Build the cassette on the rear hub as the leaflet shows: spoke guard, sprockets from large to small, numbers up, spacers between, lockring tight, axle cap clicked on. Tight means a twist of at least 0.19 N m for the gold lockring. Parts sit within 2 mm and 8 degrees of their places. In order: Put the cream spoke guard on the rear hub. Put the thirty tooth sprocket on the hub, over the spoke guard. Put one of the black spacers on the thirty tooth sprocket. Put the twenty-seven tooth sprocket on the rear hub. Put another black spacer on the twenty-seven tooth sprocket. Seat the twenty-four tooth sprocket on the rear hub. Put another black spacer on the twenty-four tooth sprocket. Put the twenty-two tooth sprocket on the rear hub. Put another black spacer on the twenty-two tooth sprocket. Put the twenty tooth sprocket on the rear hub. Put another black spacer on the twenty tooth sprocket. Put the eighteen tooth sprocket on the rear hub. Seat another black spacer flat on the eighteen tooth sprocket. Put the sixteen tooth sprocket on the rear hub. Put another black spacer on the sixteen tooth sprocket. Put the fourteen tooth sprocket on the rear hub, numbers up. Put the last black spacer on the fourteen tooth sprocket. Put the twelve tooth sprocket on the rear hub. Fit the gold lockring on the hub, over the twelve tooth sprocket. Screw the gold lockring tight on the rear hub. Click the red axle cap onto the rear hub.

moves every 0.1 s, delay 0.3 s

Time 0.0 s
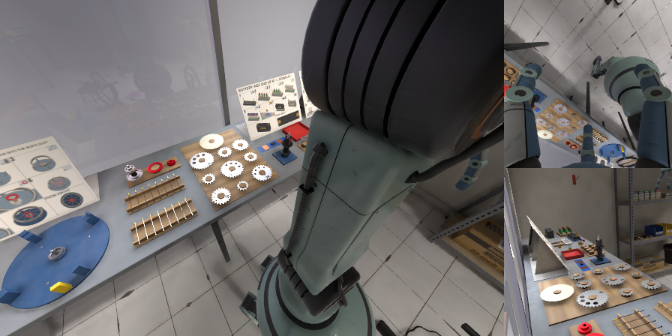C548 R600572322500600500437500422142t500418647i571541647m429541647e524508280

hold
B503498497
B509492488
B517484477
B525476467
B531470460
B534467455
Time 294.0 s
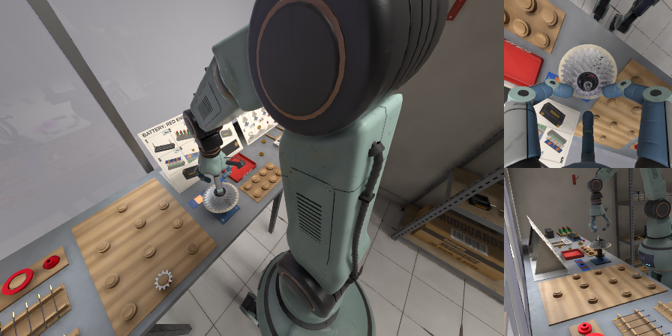C548 R469623342499600499434499425047t500469633i527516632m473516632e515510288

R472499455500508500500
R471499454500509501500
R471501454499509501500
R471503453499510501500
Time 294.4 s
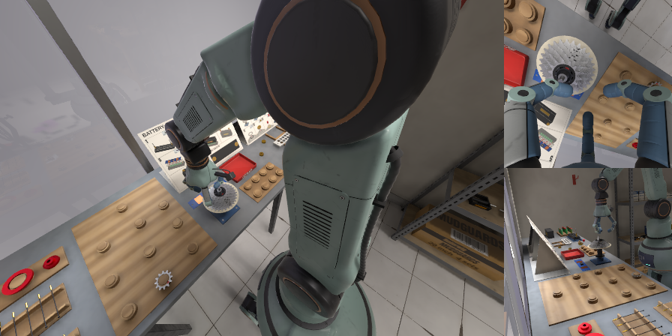C548 R461623329500600500430500428049t500468634i528516633m471517633e516509285

R471507454499510500500
R471511454499510501500
R472518456499510501500
R475525459499510501500
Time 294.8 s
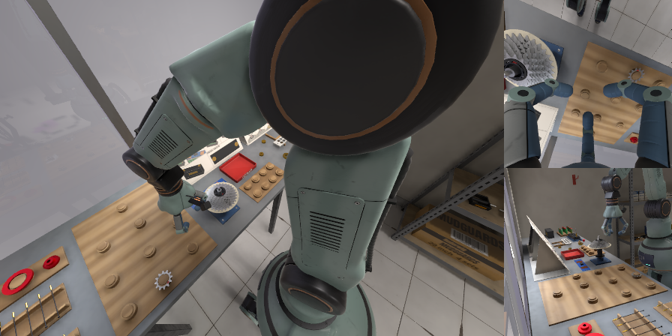C548 R449624309500600500421500439050t500468634i528516633m471517633e514509283

R477533464498509501500
R480540469498508501500
R483544473499506501500
R485544477500504501500
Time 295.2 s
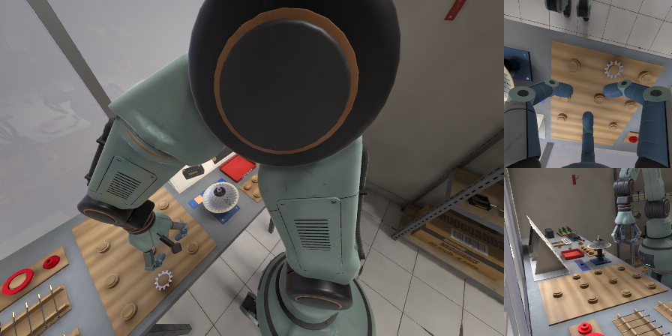C548 R437631290500600501413500452050t500468634i528516633m471517633e504512282

R490536485499503501500
R496527493499501500500
R499514498
hold
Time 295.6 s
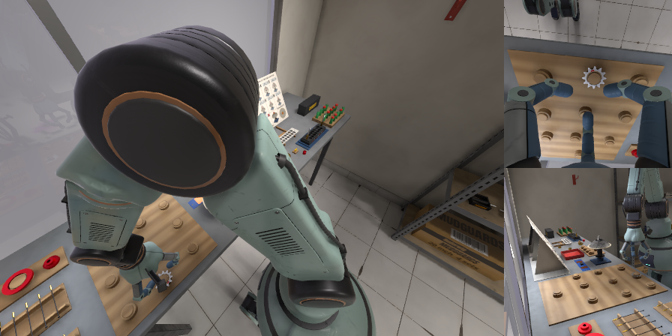C548 R430649278500600500408500460050t500468634i528516633m471517633e486519280

R500501500
hold
hold
hold
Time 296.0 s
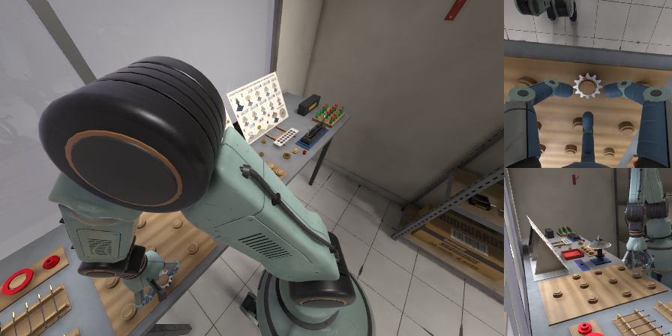C548 R429656276500600499408499461050t500468634i528516633m471517633e480523280

R500505500
R500510500
R499514500
R499516501
R500514501501501501500
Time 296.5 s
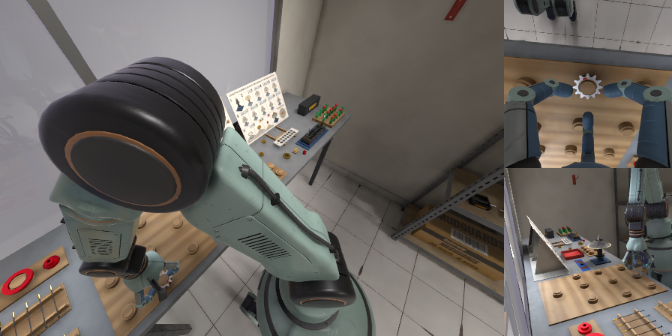C548 R429657276500600499408499461050t500468634i528516633m471517633e479524280

R500511500
R500506500500500500500
R500502500
hold
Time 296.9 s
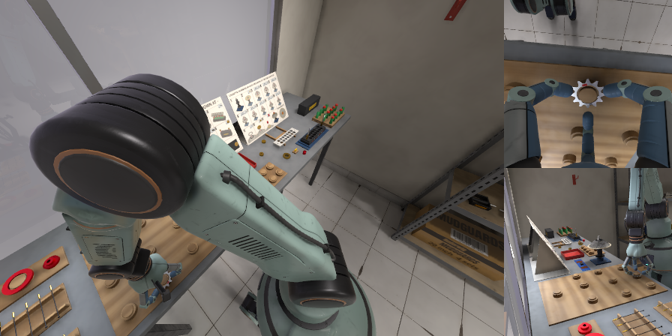C548 R428663276499600500408499461050t500468634i528516633m471517633e475527280

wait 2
Rt500505498i496497499m505497499
hold
Rt500504499i496498499
Rt500499500i499500499m501499499
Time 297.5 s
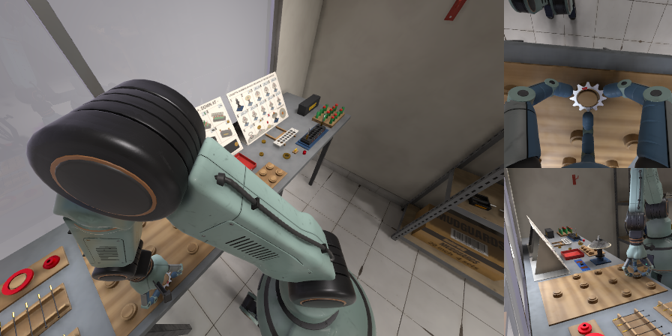C548 R428665276499600500408499461050t500468634i528516633m471517633e474528280

Rt500501499i497498498m503498498
hold
Rt500502498i496498498m504498498
hold
hold
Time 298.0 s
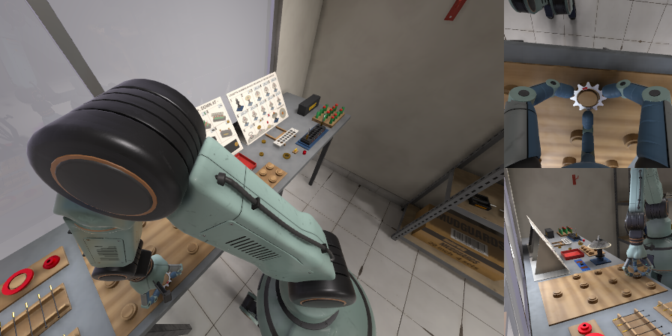C548 R428665276499600500408499461046t500469633i527515633m473515633e474528280

R500499500
R500497500
R500496500
R500494500
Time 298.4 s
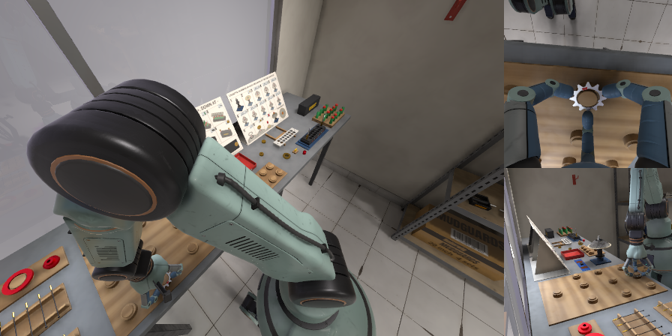C548 R428665276499600500408499461046t500469632i527515633m473515633e474528280

R501487501
R502478502
R505468508500502500500
R509459515500504500500
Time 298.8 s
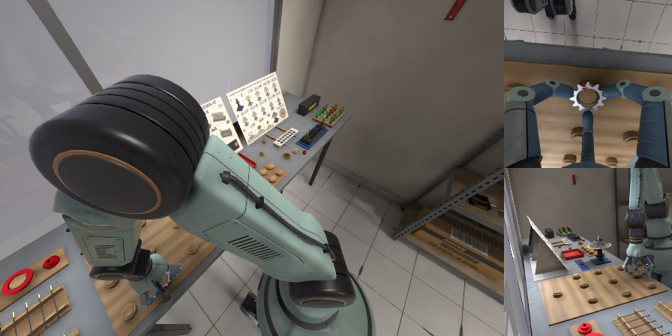C548 R428662276499600500408499461046t500469632i527515633m473515633e475527280

R513455520500504500500
R514456523500505499500
R516459527500506499500
R518464531500506499500
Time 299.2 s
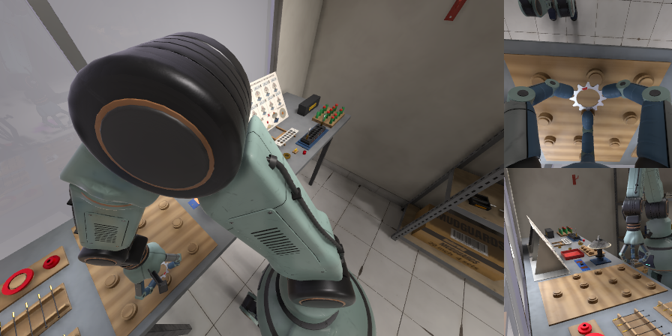C548 R431647281499600500406499465046t500469632i527515633m473515633e486519281

R522471535500506499500
R524477539500506499500
R526484542501506500500
R526491543501506500500
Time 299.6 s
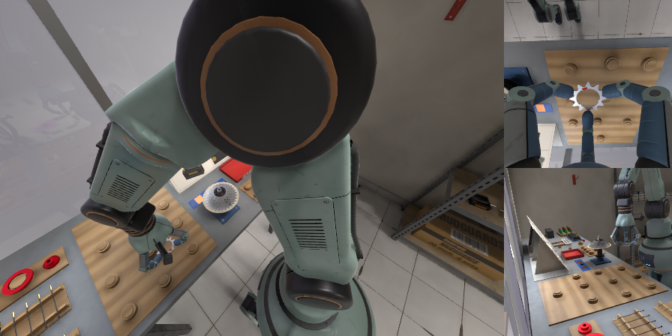C548 R439630293499600499404499473046t500469632i527515633m473515633e504512283

R527495544500506499500
R527498544500507499500
R527500546501506499500
R527501544501505499500
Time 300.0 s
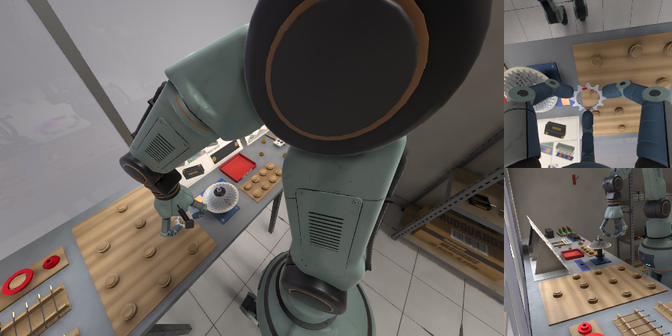C548 R450624311498600499402498482046t500469632i527515633m473515633e514509283

R525502542501505499500
R523504539501505499500
R517507530
R512511521
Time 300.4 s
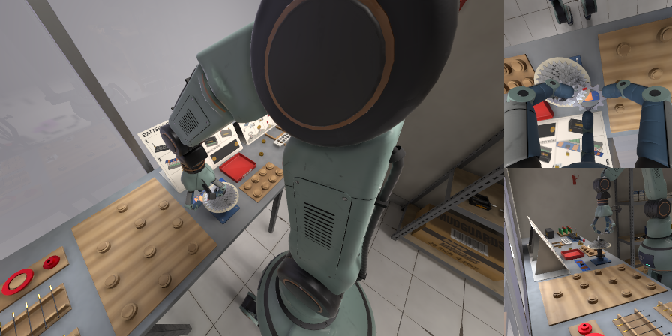C548 R463624332499600498400499491046t500469632i527515633m473515633e516509286

R506515511501501500500
R503519505
R501519502
R501517500
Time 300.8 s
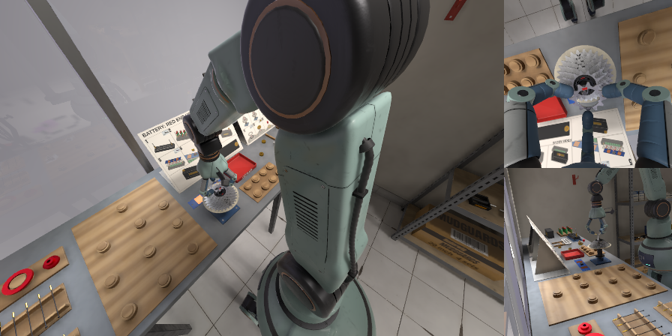C548 R469627342499600499400499494046t500469632i527515633m473515633e514510289

R500510500
hold
hold
hold
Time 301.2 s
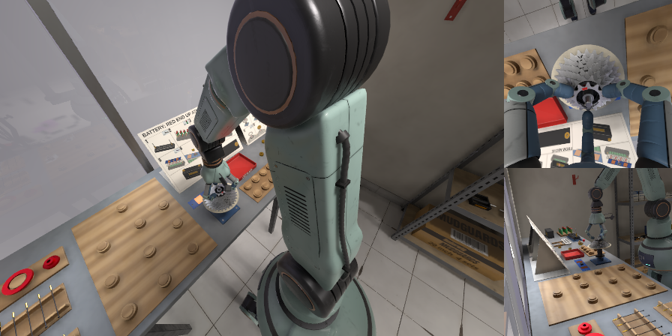C548 R469635342499600499400499494046t500469632i527515633m473515633e511512294

hold
R500501499
R501502499
R501503499
R500503500
hold
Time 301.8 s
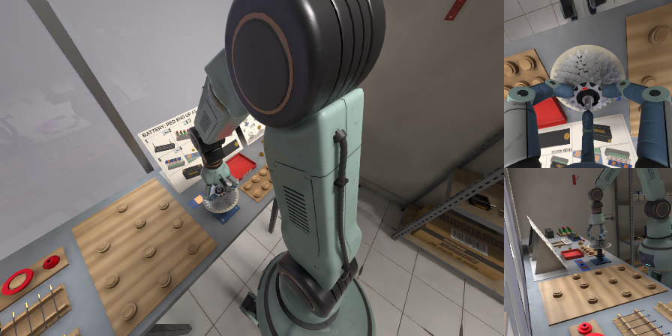C548 R469635342499600499400499494046t500469632i527515633m473515633e510512294

hold
Rt500502500i498498499
Rt500501500i499499500m501499500
Rt500499501i501501500m499501500
Rt500499501i501501501m498501501
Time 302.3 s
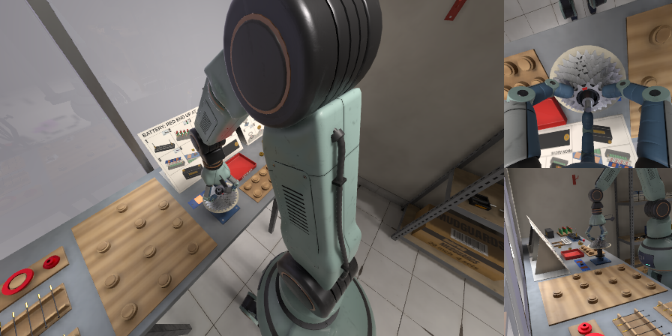C548 R469636342499600499400499494046t500469632i527515633m473515633e510513295

R500499500
R500496500t500499501
R500490500i501501501m499501501
R500481500
R500473500
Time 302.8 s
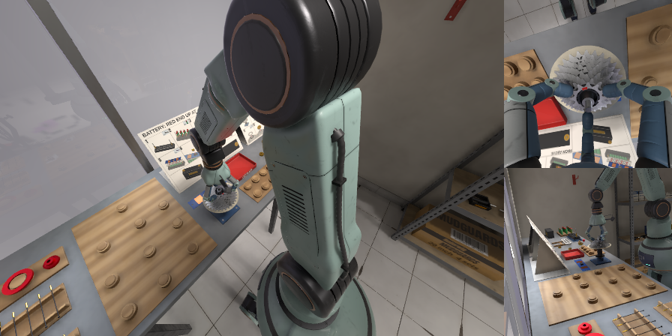C548 R469636342499600499400499494048t500468633i528516633m472516633e510513295

R500475500
R500481500
R500490500
hold
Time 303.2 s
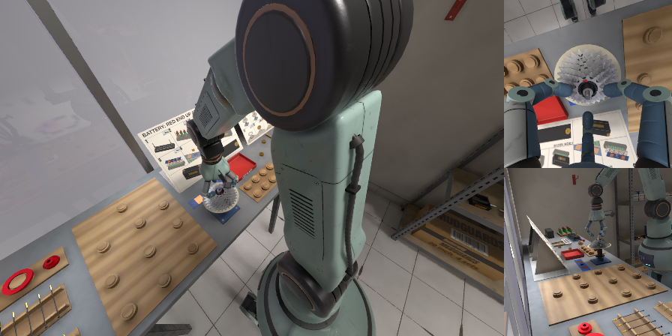C548 R469628342499600499400499494050t500467634i529516634m471517634e513511290

R500500500
hold
Rt500499501
Rt500494505i506503505m495503505
Rt500480511i519511512m482511512
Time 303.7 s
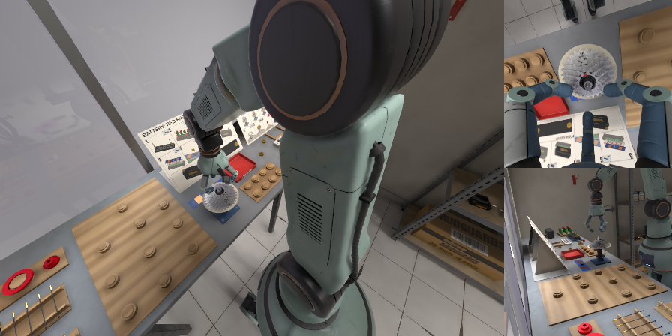C548 R469623342499600499400499494050t500467634i529516634m471517634e515510288

Rt500465512i530518513m470517513
Rt500463508i535520507m465520507
Rt500471502i523513502m477513502
Rt500483499i514508499m486508499
hold
